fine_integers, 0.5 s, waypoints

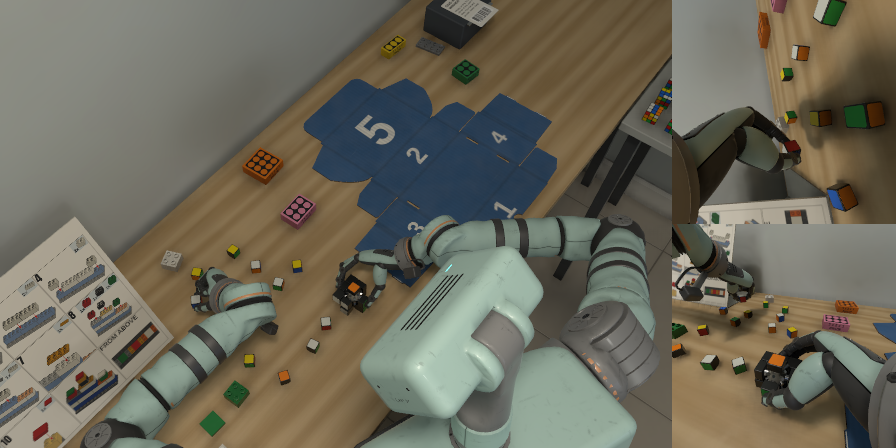R 447 -61 33, -25 63 -74, 94 33 -4, 50, tips 10 8 104, 20 71 105, 6 71 105. L 567 199 47, 23 60 -77, -93 37 1, 6, tips 14 -27 105, 13 -53 105, 6 -38 53. Base. Camera -49 247 1185, 47 -26 -84, -49 -87 -1
44652,-6085,3323,-14446,-19990,-5186,4990,1019,843,10423,2001,7052,10523,610,7134,10519,56738,19880,4690,-14099,20879,5182,563,1377,-2717,10469,1321,-5327,10538,581,-3753,5309,0,0,0

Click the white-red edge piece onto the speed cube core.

43872,-4567,4006,-16268,-22594,-3238,3457,1599,4955,9113,1875,4948,10215,545,5111,10002,56708,19933,4741,-14147,20794,5177,0,1498,-3828,10157,1476,-4207,10211,575,-3656,5429,-3,-8,-2
